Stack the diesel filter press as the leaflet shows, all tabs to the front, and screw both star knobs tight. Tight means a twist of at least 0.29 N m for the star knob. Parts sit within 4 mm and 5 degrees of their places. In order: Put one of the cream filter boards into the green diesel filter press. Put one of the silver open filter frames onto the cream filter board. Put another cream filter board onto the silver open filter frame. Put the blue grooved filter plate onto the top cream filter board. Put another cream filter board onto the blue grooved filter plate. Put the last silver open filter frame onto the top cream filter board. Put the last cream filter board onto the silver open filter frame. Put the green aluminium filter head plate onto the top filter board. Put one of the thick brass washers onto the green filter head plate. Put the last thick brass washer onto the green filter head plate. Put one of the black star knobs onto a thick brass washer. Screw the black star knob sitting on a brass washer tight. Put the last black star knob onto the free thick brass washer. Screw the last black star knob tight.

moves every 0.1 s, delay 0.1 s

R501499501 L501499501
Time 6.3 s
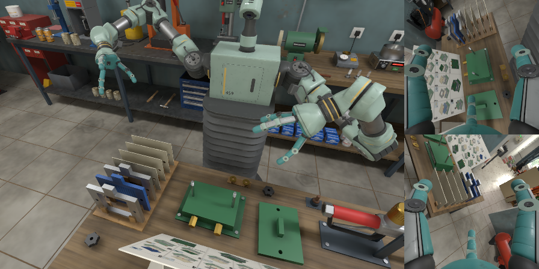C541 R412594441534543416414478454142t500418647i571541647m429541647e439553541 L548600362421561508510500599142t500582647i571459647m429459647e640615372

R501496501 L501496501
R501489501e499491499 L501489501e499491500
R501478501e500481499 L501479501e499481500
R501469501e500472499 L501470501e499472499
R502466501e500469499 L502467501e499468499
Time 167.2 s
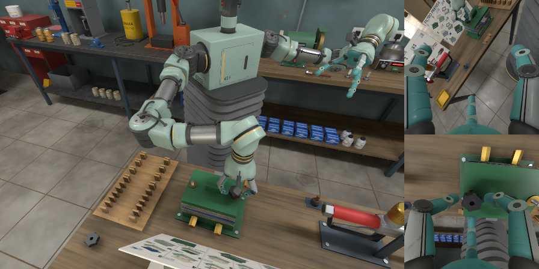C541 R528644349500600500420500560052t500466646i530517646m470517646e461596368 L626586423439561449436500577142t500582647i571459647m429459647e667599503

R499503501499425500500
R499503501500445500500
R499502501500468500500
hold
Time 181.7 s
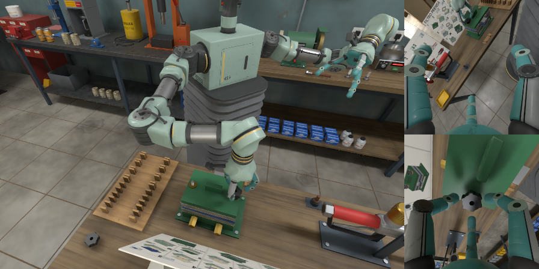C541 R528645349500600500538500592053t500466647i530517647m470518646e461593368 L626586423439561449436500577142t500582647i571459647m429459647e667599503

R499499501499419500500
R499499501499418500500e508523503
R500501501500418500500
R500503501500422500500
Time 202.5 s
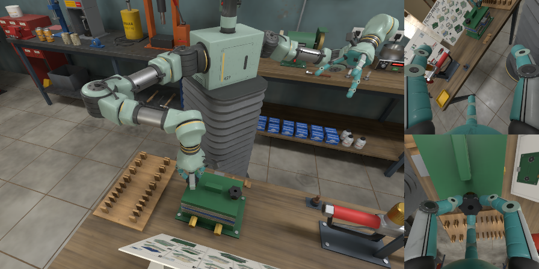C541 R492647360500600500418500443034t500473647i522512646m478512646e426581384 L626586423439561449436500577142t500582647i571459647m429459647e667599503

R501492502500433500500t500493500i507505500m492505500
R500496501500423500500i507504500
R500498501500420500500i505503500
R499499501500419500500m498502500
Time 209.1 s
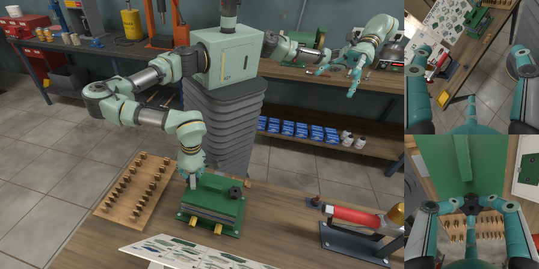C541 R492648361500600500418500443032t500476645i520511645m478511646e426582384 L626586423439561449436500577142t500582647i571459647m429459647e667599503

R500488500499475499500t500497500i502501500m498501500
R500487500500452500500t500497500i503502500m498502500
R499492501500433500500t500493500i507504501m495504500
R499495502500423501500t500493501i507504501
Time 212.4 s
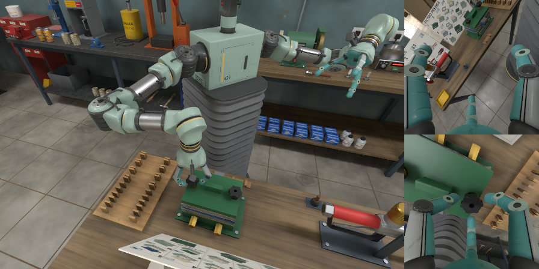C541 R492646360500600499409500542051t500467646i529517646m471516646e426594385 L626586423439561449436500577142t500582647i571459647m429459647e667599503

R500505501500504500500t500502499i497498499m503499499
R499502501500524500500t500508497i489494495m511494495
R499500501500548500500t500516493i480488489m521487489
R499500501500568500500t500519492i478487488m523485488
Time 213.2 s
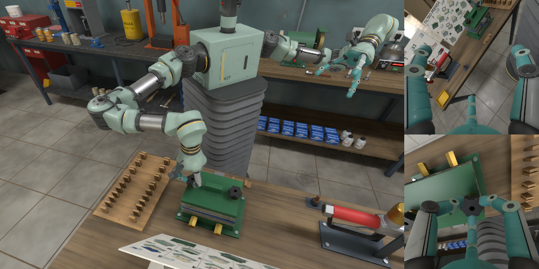C541 R492648360500600500467500594030t500477645i520511645m480513645e426593385 L626586423439561449436500577142t500582647i571459647m429459647e667599503

R500499501500582500500t500516492i478489488m520486488
R501499501500582500500t500519491i475488486m523484486
R501499500500581500500t500520490i474487485m524484485
R501499500500581499500
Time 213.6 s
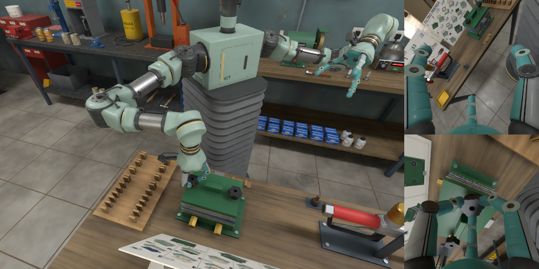C541 R492648361500600500551500586030t500477645i520511645m480513645e426590385 L626586423439561449436500577142t500582647i571459647m429459647e667599503

R501499500500581499500i474488485
R501499500500582499500
R501499500500582499500
R501499500500582500500
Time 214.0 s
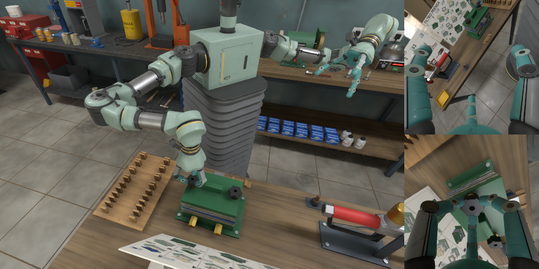C541 R492648361500600500599500516030t500477645i521510645m481513645e426589385 L626586423439561449436500577142t500582647i571459647m429459647e667599503

R501499499500581500500
R501499499500581500500
R501499499500582499500
R500499499499582499500i473490485m523484486
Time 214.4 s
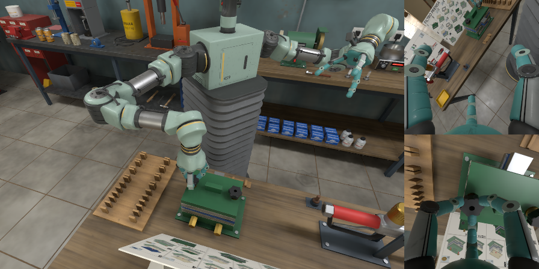C541 R492648361500600500576500435030t500477645i520510645m481512645e426587384 L626586423439561449436500577142t500582647i571459647m429459647e667599503

R500499499499582499500
R500499499499581500500
R500499499500581500500
R499499499500581500500
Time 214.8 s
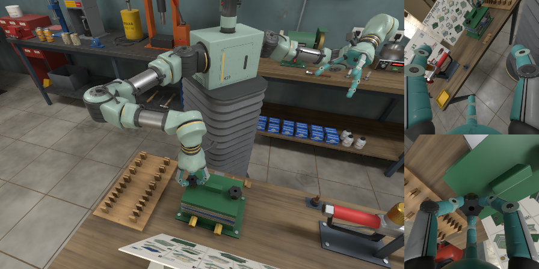C541 R492648361500600500499500400030t500477645i519511645m479511645e426585384 L626586423439561449436500577142t500582647i571459647m429459647e667599503

R499499499500578500500i476489486m525485485
R499499499499558500500
R499499500499534500500
hold
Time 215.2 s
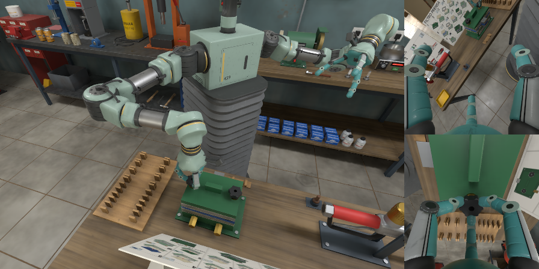C541 R493648361500600500426500433030t500477645i519511645m479511645e426584384 L626586423439561449436500577142t500582647i571459647m429459647e667599503

hold
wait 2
R499498500t500516493i481491490m520489489
R499497500t500505498i493497497m507496497
R499493500t500499500i501500500m499500500
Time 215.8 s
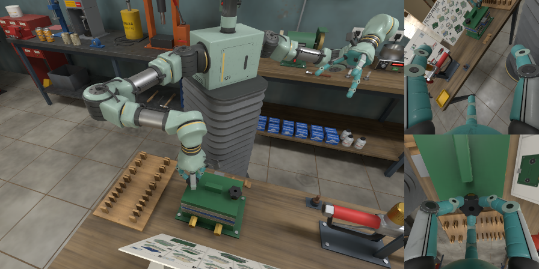C541 R492648361500600500418500442030t500477645i519511645m479512645e426583384 L626586423439561449436500577142t500582647i571459647m429459647e667599503

R499489500500496500500t500498500i502501500m499501500
R499487500500476500500t500498500i502502500m498501500
R500488501500452500500t500497500i503502500m497502500
R500492502500433500500t500493500i507504501m494504500
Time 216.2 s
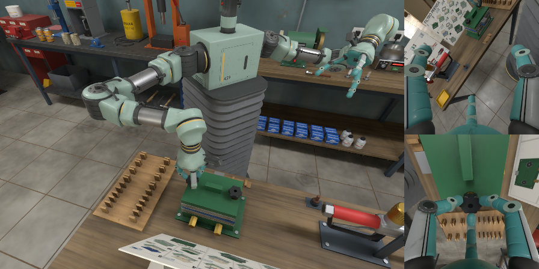C541 R492646360500600500425500434036t500474646i521512645m477513646e426583384 L626586423439561449436500577142t500582647i571459647m429459647e667599503

R500496502500423500500i507504501m495504501
R499498501500420500500t500495501i506503501m496503501
R499499501500419500500
R499499501500419500500
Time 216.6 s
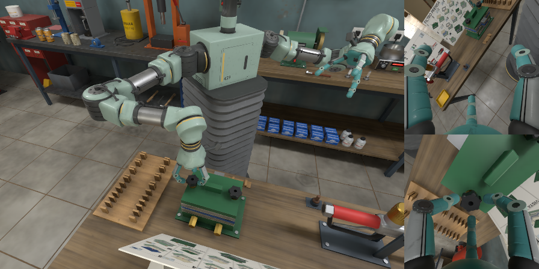C541 R492644360500600500496500400050t500466646i528516646m471517646e426584384 L626586423439561449436500577142t500582647i571459647m429459647e667599503

R500499501500419500500i501501500
R500499501500419501500
R500499501500419500500
R500499501500418500500
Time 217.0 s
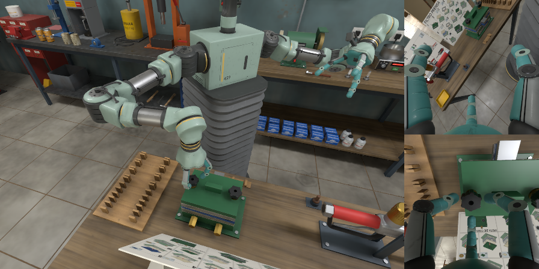C541 R492645360500600500573500432052t500466647i529517646m471517647e426586384 L626586423439561449436500577142t500582647i571459647m429459647e667599503

R499499501500418500500
R500498501499418500500
R499499501499419500500e502504499
R500499501499419500500
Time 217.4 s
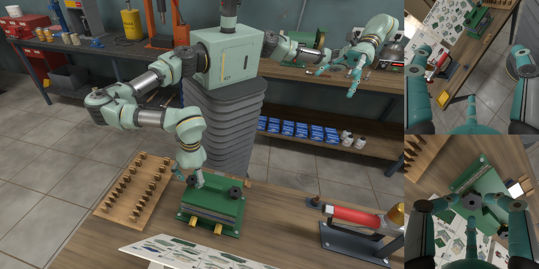C541 R492644360500600500599500513052t500466647i530517646m471517647e426588384 L626586423439561449436500577142t500582647i571459647m429459647e667599503

R500499501500419500500
R500498501500419501500
R500499501500418501500
R499499501499418500500
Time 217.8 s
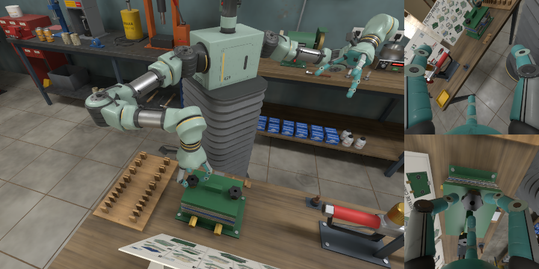C541 R492644360500600500554500584052t500466647i530517646m471517647e426589384 L626586423439561449436500577142t500582647i571459647m429459647e667599503

R499499501500418500500
R499498501500419500500
R500499501500419500500
R500501501499419500500
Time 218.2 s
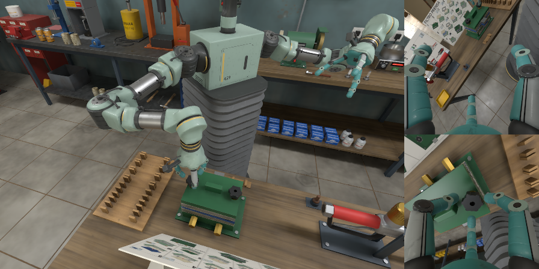C541 R492644360500600500470500595052t500466647i530517646m471517647e426592385 L626586423439561449436500577142t500582647i571459647m429459647e667599503

R500503501500423500500
R499503501499443500500
R499502501500466500500
hold
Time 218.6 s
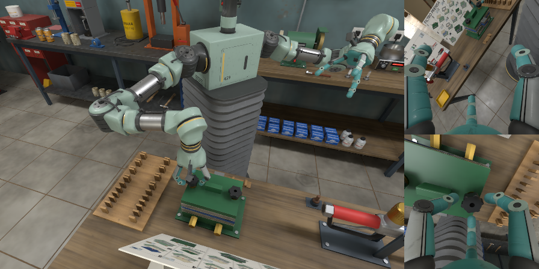C541 R492646360500600500413500548052t500466647i530517646m471517647e427595385 L626586423439561449436500577142t500582647i571459647m429459647e667599503

hold
hold
hold
R500503501t500505500i497498500m504498500
R500507501t500512500i490494500m510494500
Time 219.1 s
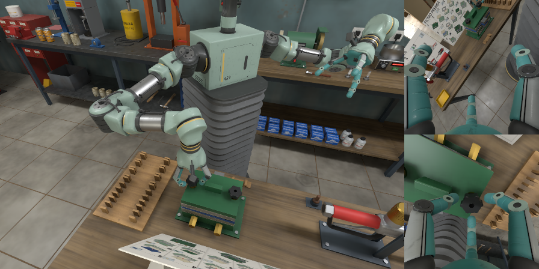C541 R492646360500600500409500542052t500466647i530517646m471517647e427596385 L626586423439561449436500577142t500582647i571459647m429459647e667599503

R500508501
R500505501500504500500t500504499i496498499m505497499
R500502501500525500500t500509496i489494495m512493494
R500501501500548500500t500516492i481489489m521487488
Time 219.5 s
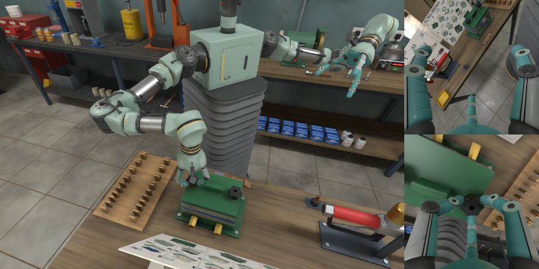C541 R492648360500600500410500543034t500476646i522513646m478513647e427597385 L626586423439561449436500577142t500582647i571459647m429459647e667599503

R499500500500568500500t500521490i474486485m526484484
R499499500500577500500i474486485m526484484
R500499501500580500500t500517492i477487487m523485486
R500499501499581500500t500519491i474486485m526484484
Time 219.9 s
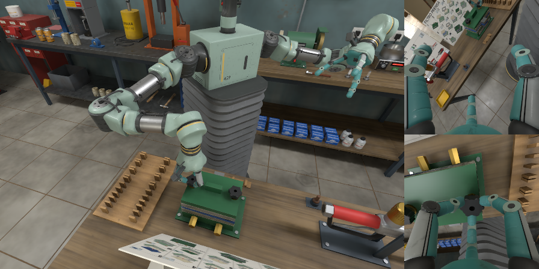C541 R492648360500600500457500590030t500479645i521512645m480513645e426595385 L626586423439561449436500577142t500582647i571459647m429459647e667599503

R500499501499581500500
R500499501500581500500
R500499500500582499500
R501499500500582499500
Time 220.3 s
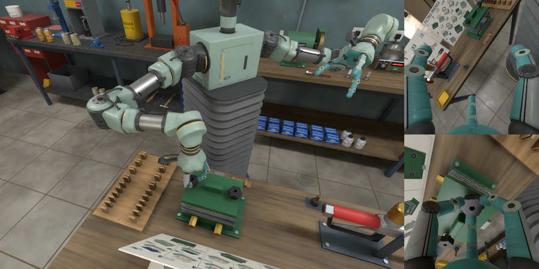C541 R492648361500600500541500591030t500478645i521511645m480513645e426592385 L626586423439561449436500577142t500582647i571459647m429459647e667599503

R501499500500582499500
R501499500500581500500
R501499500500581500500i473488485m524483485
R501499500500581500500
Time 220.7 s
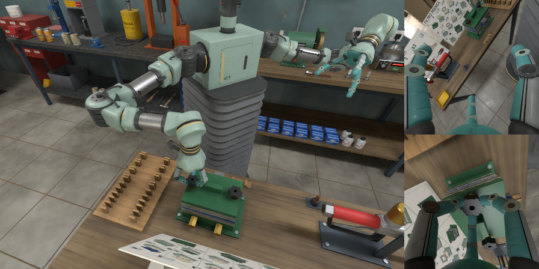C541 R492648361500600500596500527030t500478645i522511645m481513645e426590385 L626586423439561449436500577142t500582647i571459647m429459647e667599503

R501499500500581500500
R500499500500582499500
R500499499500582499500
R500499499499582499500
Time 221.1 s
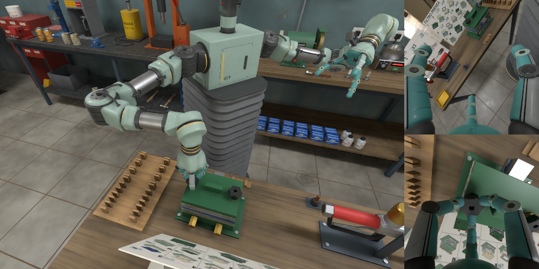C541 R492648361500600500583500444030t500478646i521511645m480512645e426588384 L626586423439561449436500577142t500582647i571459647m429459647e667599503

R500499499500581500500
R500499499500581500500
R500499499500581500500
R500499499499582500500
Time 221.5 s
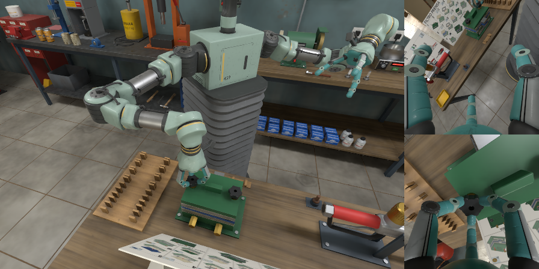C541 R492648361500600501511501401030t500478646i521511645m480511645e426586384 L626586423439561449436500577142t500582647i571459647m429459647e667599503

R500499499499582500500
R499499500499578500500
R499499500499557500500
R499499500499534500500
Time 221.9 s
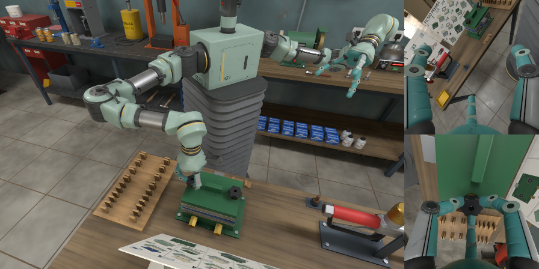C541 R492649361500600500432500427030t500478646i520511645m479511646e426585384 L626586423439561449436500577142t500582647i571459647m429459647e667599503

hold
hold
hold
hold
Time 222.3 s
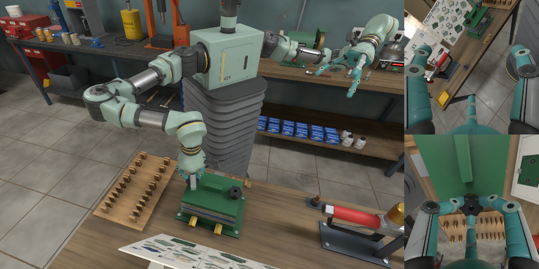C541 R492649361500600500419500442030t500478646i520511645m479511646e426584384 L626586423439561449436500577142t500582647i571459647m429459647e667599503

Rt500515493i480491490m521489489
R499497500t500505498i493497497m507496497
R499493500t500499500i501500500m499500500
R499490500500495500500t500498500i502501500m498501500
R500487500500475500500t500498500i502502500m498502500
R500488501500452500500t500497500i503502500m497502500
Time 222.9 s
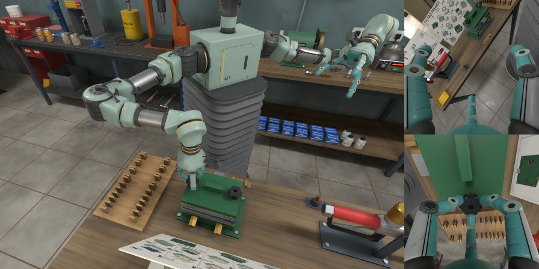C541 R492647360500600500420500440035t500474646i522512645m477512646e426584384 L626586423439561449436500577142t500582647i571459647m429459647e667599503

R500492502500433500500t500492500i506504501m494504500
R500496502500423500500i506503501m495504500
R499498501500420500500i505503501
R499499501500419500500t500498500
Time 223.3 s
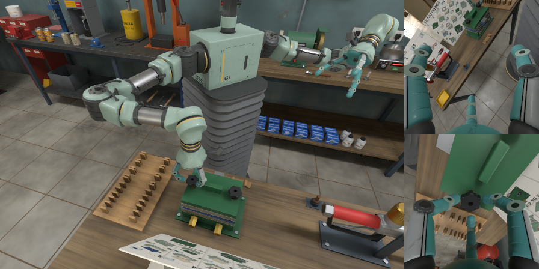C541 R492645360500600500475500403049t500467646i527516646m472516646e426584384 L626586423439561449436500577142t500582647i571459647m429459647e667599503

R499499501500419500500
R500499501500419500500
R500499501500419500500
R500499501500418500500
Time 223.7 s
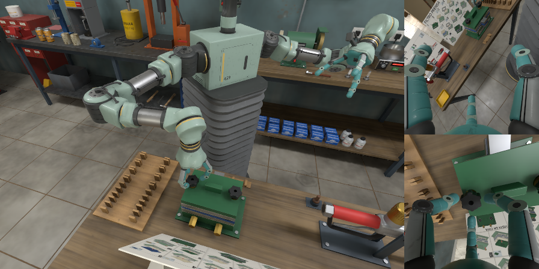C541 R492645360501600500558500418051t500466646i529517646m471517646e426586385 L626586423439561449436500577142t500582647i571459647m429459647e667599503

R499499501499418501500
R500498501499418500500
R500498501499419500500
R500499501500419500500
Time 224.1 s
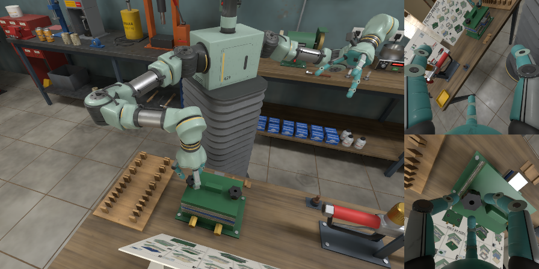C541 R492645360500600500600500492051t500466646i529517646m471517646e426588385 L626586423439561449436500577142t500582647i571459647m429459647e667599503

R500499501500419501500
R499499501500418501500
R500499501500418500500
R499499501500419500500
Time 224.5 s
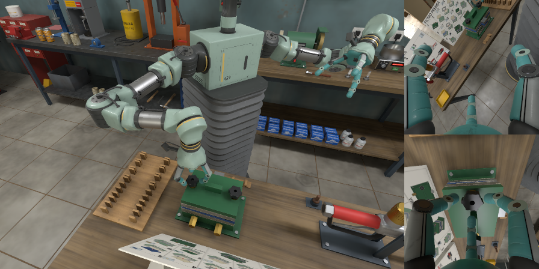C541 R492645360500600500570500571052t500466646i529517646m471517646e426591384 L626586423439561449436500577142t500582647i571459647m429459647e667599503

R500499501499419500500
R499499501499419500500
R500499501499418500500
R499499501500418500500
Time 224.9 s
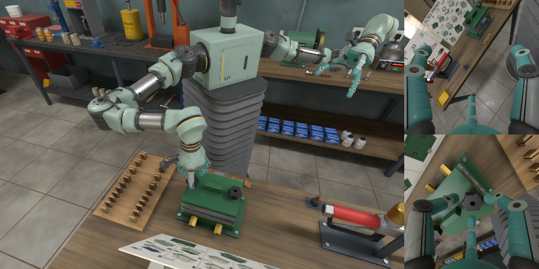C541 R492645360500600500491500600052t500466646i529517646m471517646e426593385 L626586423439561449436500577142t500582647i571459647m429459647e667599503

R499501501500419500500
R499503501500423500500
R500503501500443500500
hold
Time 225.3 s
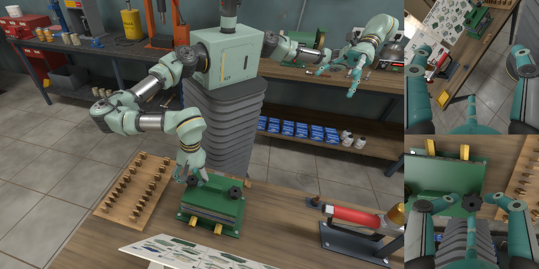C541 R492645360500600500419500558052t500466646i529517646m471517646e427596385 L626586423439561449436500577142t500582647i571459647m429459647e667599503

R500500501499486500500
hold
hold
R499499501500500500500
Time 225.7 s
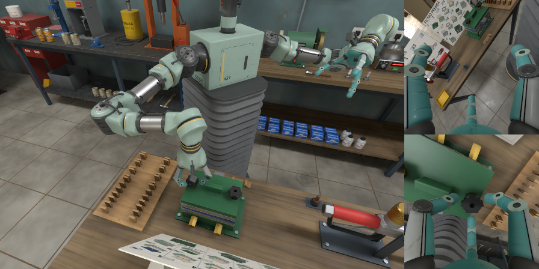C541 R492646360500600500409500541052t500466646i529517646m471517646e427598385 L626586423439561449436500577142t500582647i571459647m429459647e667599503

Rt500503500i497498500m503499500
R499503501t500511500i490494500m509495500
R500507501t500511500m509495500
R500508501t500511500i490494500m509494500
R500505501500504500500t500500499i498499499m502499499
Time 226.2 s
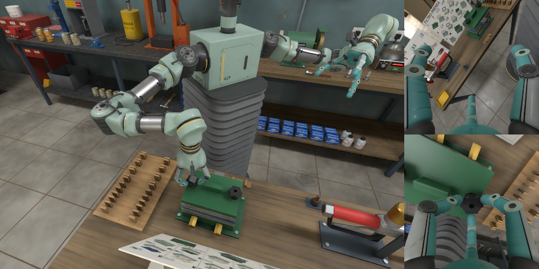C541 R492647360500600500409500541036t500475646i522513647m477514646e427598385 L626586423439561449436500577142t500582647i571459647m429459647e667599503

R499503500500524500500t500507496i488493494m512493494
R499502500500548500500t500515491i478487486m523487486
R499501500500567500500t500520490i474486483m526484484
R500500500500577500500t500518491
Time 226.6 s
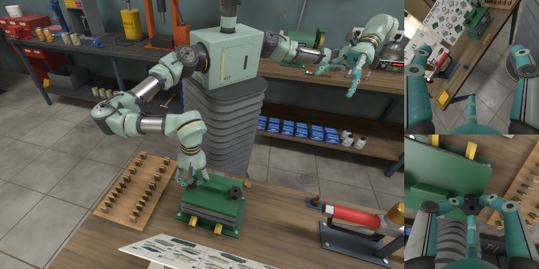C541 R492648361500600500418500557031t500478645i520511646m479513645e427598385 L626586423439561449436500577142t500582647i571459647m429459647e667599503

R500500500500580500500m525485485
R500500500500581500500
R500500500500582500500
R500500500500582500500
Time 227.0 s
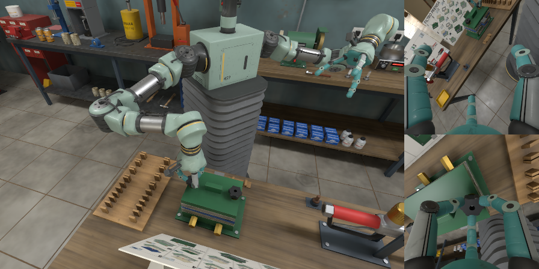C541 R492648360500600500486500599030t500478644i520511645m479513645e426595385 L626586423439561449436500577142t500582647i571459647m429459647e667599503

R500500500500582500500
R500500500500582500500
R500500500500582500500
R500500500499582500500i473488484m523485486
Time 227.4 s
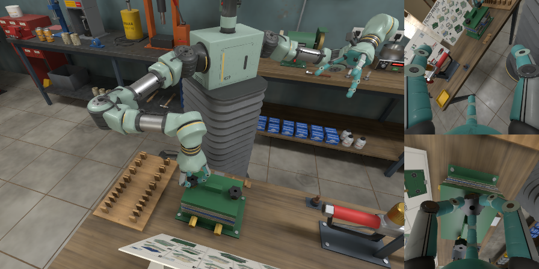C541 R492649360500600500566500575030t500478644i521510645m480513645e426593385 L626586423439561449436500577142t500582647i571459647m429459647e667599503

R500500500499582499500
R500499500499581499500
R500499500500581499500
R501500500500582499500
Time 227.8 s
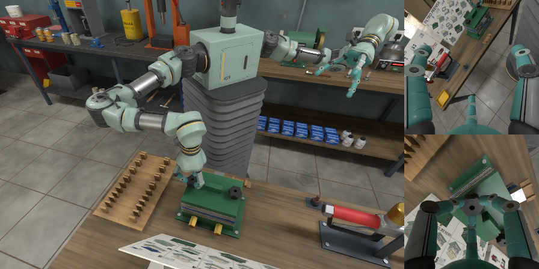C541 R492649361500600500600500498030t500478645i521510645m480512645e426590385 L626586423439561449436500577142t500582647i571459647m429459647e667599503

R501500500500582500500
R501500500500582500500
R500499500500582500500
R500499500500582499500i473490485
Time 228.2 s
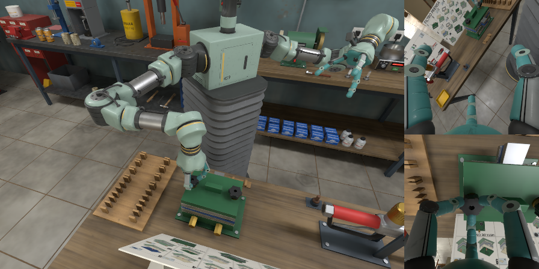C541 R492649361500600500563500422030t500477645i521510645m480511645e426588384 L626586423439561449436500577142t500582647i571459647m429459647e667599503

R500499499500582499500
R500499499499580500500
R500499499499570500500
R500499499499559500500
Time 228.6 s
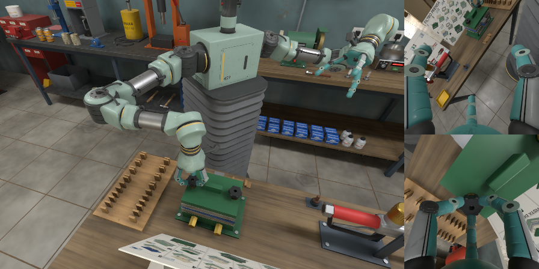C541 R492649361500600500482500402030t500477645i520510645m479511645e426587384 L626586423439561449436500577142t500582647i571459647m429459647e667599503

R500499499499551500500
R500499499500545499500
R500499499500532500500m522484486
R500499499500519500500
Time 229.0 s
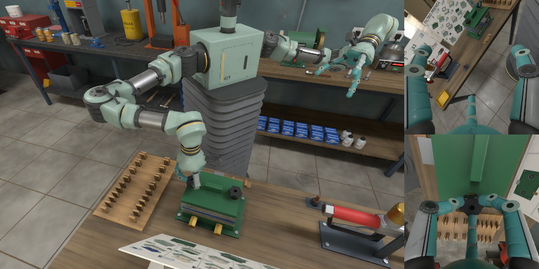C541 R492649361500600500430500428030t500477645i521509645m481513645e426586384 L626586423439561449436500577142t500582647i571459647m429459647e667599503

R500499499499509500500i471491484m521482486
hold
hold
hold
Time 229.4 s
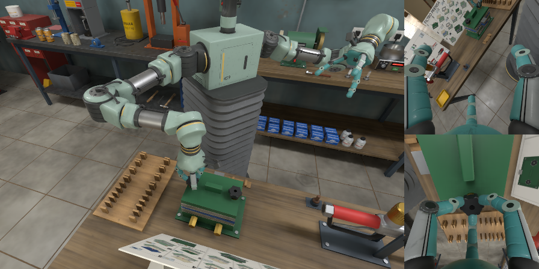C541 R492649361500600500420500440030t500477645i522509645m481513645e426585384 L626586423439561449436500577142t500582647i571459647m429459647e667599503

Rt500514494i477494489m516487491
R500497498t500505498i492498497m506495497
R500494498t500499500i501500500m499500500
R500490498500498500500t500498500i501501500m498501500
R501487498500478500500t500497500i502502500m497501500
R501487499499455500500t500497500i502502500m497502500
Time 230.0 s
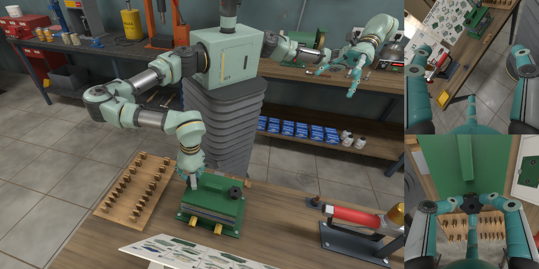C541 R492648361500600500421500439036t500473645i524510645m479515645e426585384 L626586423439561449436500577142t500582647i571459647m429459647e667599503

R500491501500436500500t500494501i506505501m493503501
R499495502500427500500t500494501i505505501m493502501
R499497502500424500500t500495501i504505501
R499498501500422500500
